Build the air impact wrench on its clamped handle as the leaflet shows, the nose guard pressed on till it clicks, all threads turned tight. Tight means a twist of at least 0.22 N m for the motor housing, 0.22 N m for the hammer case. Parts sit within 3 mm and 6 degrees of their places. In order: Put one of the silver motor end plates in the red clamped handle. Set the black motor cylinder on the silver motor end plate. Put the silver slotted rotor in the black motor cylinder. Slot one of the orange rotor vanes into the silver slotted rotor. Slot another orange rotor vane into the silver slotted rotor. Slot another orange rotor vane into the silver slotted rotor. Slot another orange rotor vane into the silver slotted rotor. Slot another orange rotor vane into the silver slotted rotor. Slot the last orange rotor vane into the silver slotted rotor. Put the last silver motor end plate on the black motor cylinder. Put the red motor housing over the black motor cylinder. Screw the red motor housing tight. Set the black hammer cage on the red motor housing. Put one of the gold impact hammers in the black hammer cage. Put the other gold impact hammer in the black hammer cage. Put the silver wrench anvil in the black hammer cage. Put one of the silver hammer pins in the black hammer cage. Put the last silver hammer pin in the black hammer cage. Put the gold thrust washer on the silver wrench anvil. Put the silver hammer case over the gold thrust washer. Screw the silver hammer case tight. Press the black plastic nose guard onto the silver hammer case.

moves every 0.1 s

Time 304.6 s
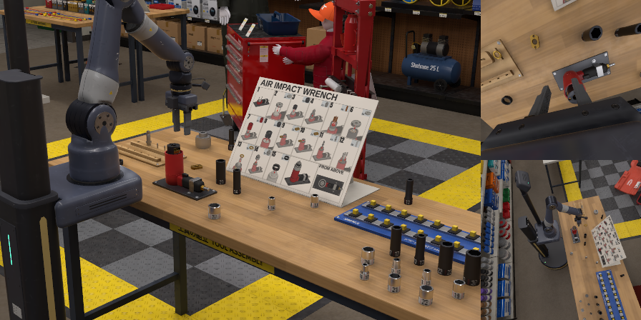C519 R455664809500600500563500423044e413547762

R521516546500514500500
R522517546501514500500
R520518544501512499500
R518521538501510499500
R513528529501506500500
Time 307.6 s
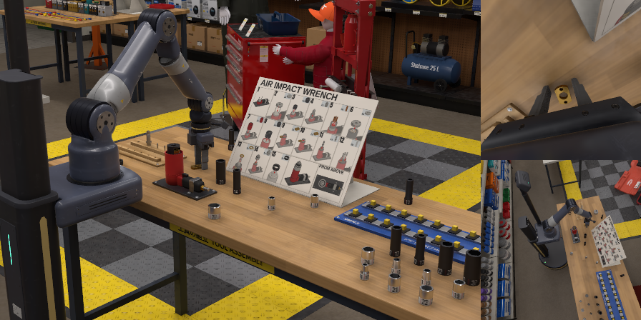C519 R468703836500600500544500410044e438576798

hold
hold
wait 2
R500499499500500500460
R500499499500500500460
R499500499500500499460
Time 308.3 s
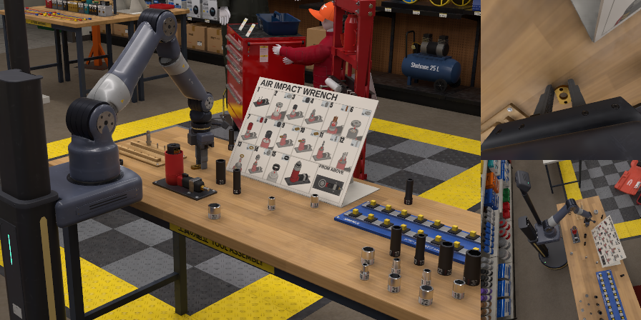C519 R468703836500600500544500410026e438576798

hold
hold
R500499499
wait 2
R500489499
R500477499
R500463499
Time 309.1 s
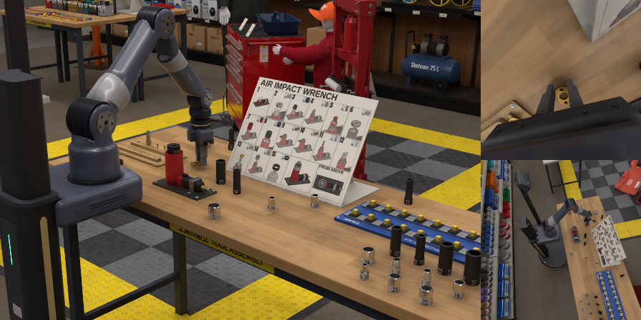C519 R468699836501600500544500410026e436573796

R499454499500500501500
R497452497
R494456493500498500500
R487463486500486500500
R480471479500473500500
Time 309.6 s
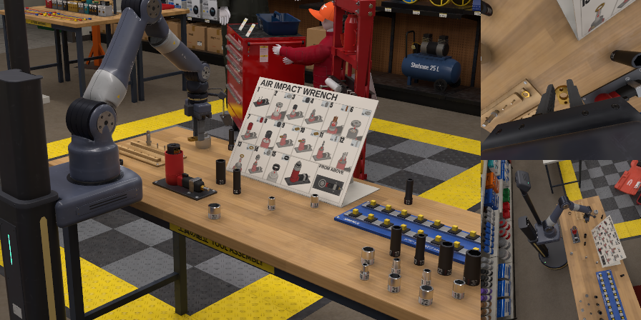C519 R465676833500600500551500414026e427560784

R476480476500460501500
R476487476500452501500
R477491476500449500500
R478492477500449500500
R479492478499448500500
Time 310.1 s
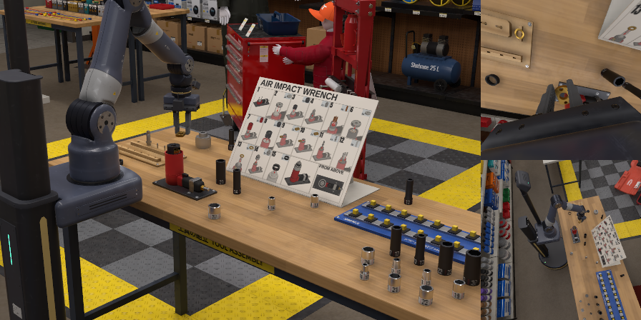C519 R452668821500600501599500484026e416551772

R478492478499448500500
R476491477500450500500
R476493476500454500500
R478501477500466500500
R480511479500478501500
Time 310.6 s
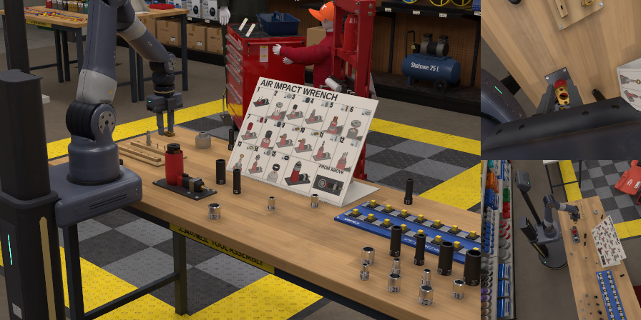C519 R439666809500600501577499564026e407546761

R487517487500489501500
R495519494
R499512498
hold
hold
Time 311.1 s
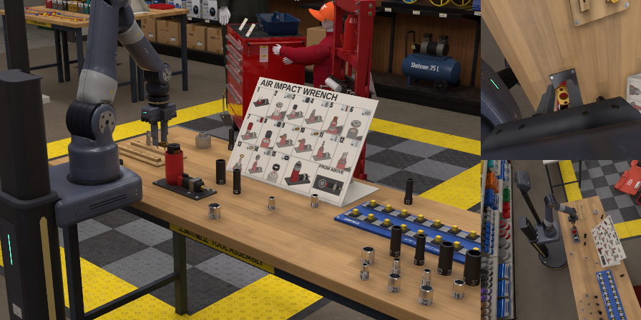C519 R435673805500600501570500571026e408546764

hold
R502500497
R503500495500499500500
hold
hold
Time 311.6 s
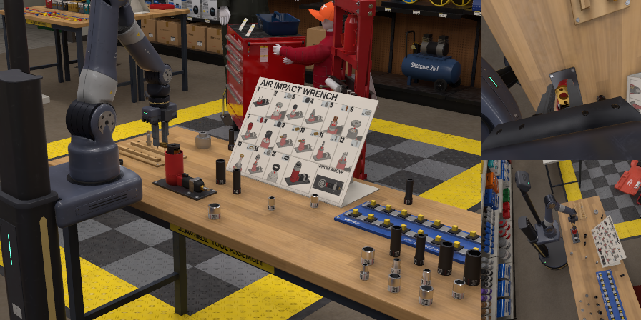C519 R436673804499600501570500572026e409546763

hold
R501499499499500499500
R502499498
R503500497
R503500497
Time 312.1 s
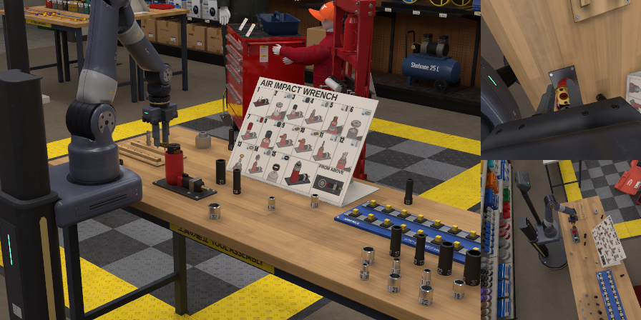C519 R437673804500600500570500572026e409546763

R503500497
R503499496
R503499497
hold
hold
hold
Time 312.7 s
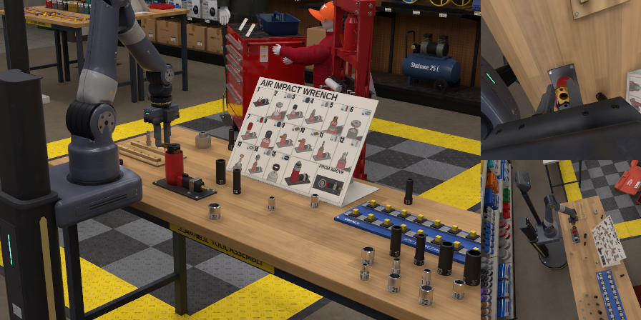C519 R438673803500600500570500572026e409546763

R501499498
R502499497
R503500496
R504500495
R504499495
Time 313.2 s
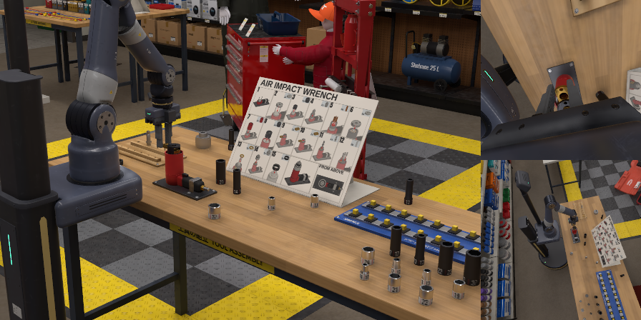C519 R440673801500600500570500572026e409546762

R504499495
R504500496
R504500496
R504500496
R504499495
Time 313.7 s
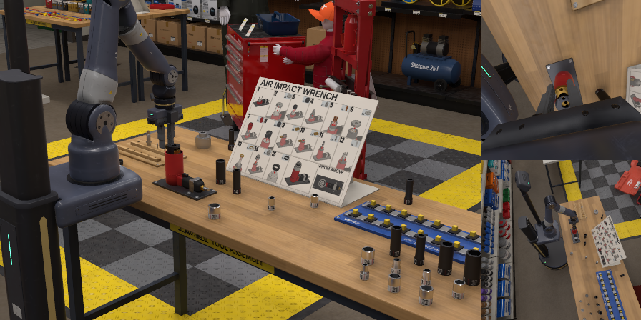C519 R442673799500600500570500572026e410546761

R503499496
hold
hold
hold
R501500499500500500540
hold
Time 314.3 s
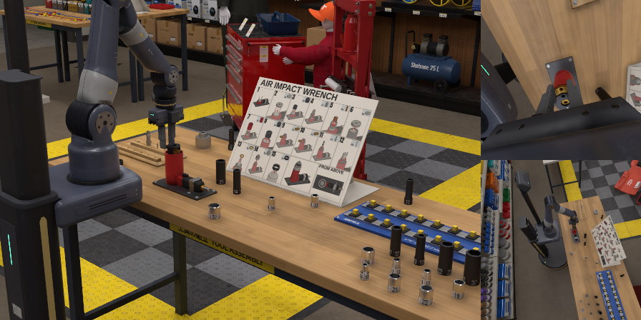C519 R442673798500600500570500572030e410546761

hold
hold
hold
hold
hold
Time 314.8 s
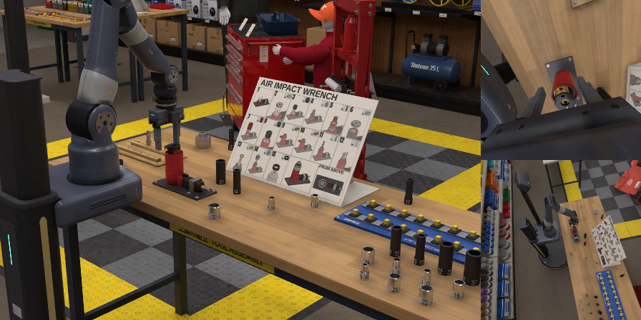C519 R442673798500600500570500572066e410546761

hold
R501500499500506500500
R502500497500516500500
R504501495500529500500
R505501494500542500500
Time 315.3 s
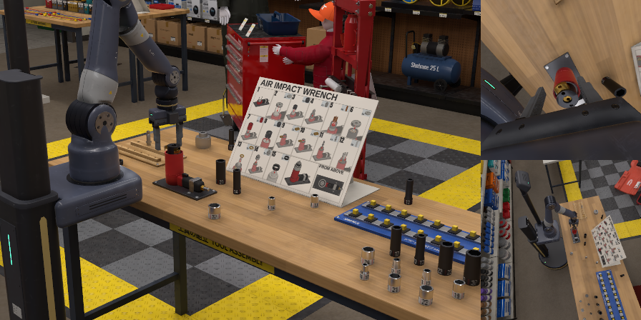C519 R443673797500600500585500553066e411546761

R505501495500551500500
R505501495501554499500
R505501495501553499500
R505501494500552500500
R505501495500545500500
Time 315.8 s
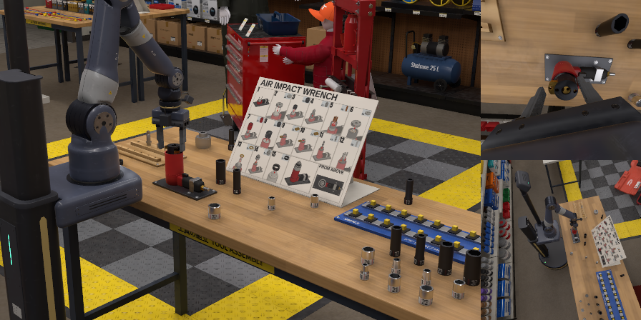C519 R446674794500600500588500452066e412546760

R505501495500534500500
R503501496500521500500
R502500498500509500500
R500500499500502500474
hold
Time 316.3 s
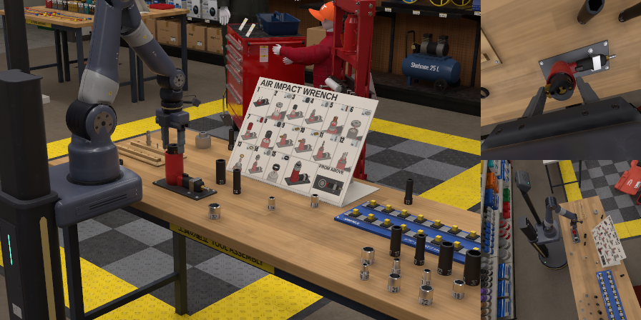C519 R447674793500600500571500430061e413547760

hold
hold
hold
hold
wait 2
R500500500500500500512
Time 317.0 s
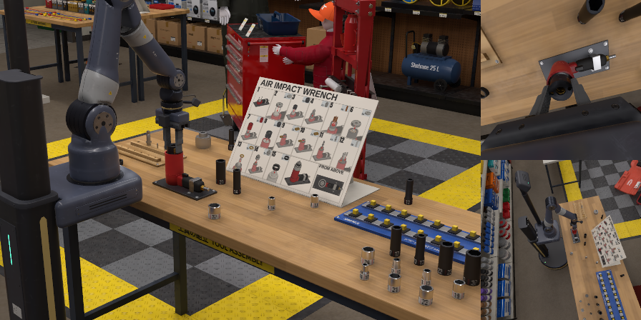C519 R447674793500600500572500430042e413547760

hold
hold
hold
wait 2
R500489499
R500479500
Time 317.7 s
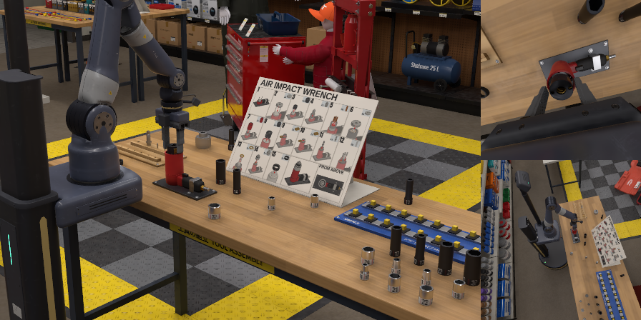C519 R447673793500600500572500430054e412546759

R498475504
R496476511500498500500
R493485520500495500500
R491496528500492500476
R487503537500486500500
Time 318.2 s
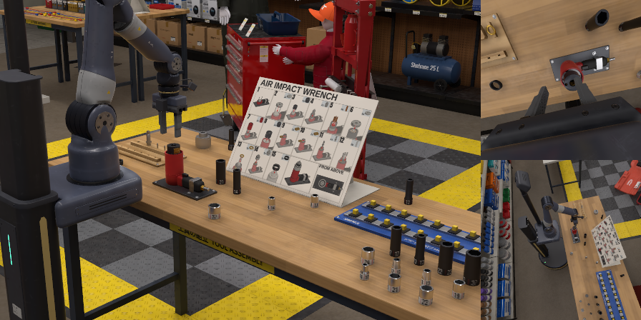C519 R444664802501600500576499435053e407545757

R485505544500481500500
R483506547500477501500
R483507549501473501500
R483507549501470500500
R483507549500469500500
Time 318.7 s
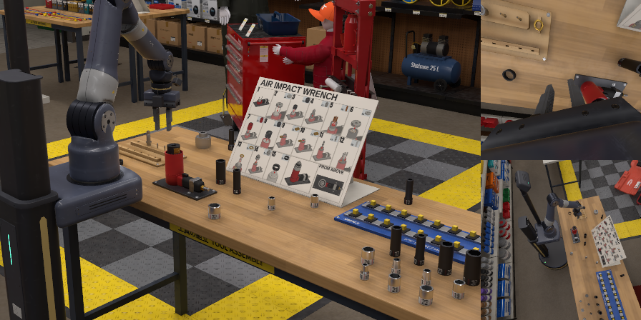C519 R437666825501600500595499470030e409550774

R483507548500468501500
R483507548501468501500
R483506548501468500500
R482506548501469500500
R482506548501471501500
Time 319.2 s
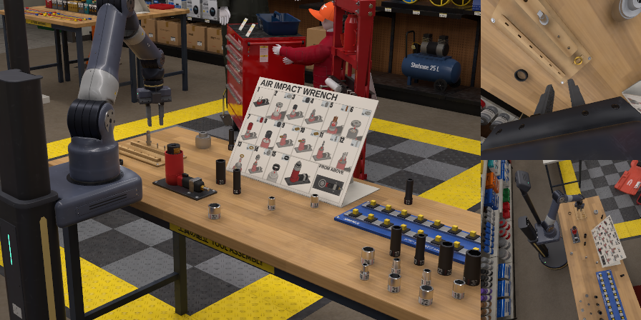C519 R428670852501600499595499530030e409559792

R483507548500473501500
R484506546500477500500
R485506543501481500500
R487508535501487500500
R490511526501492500500
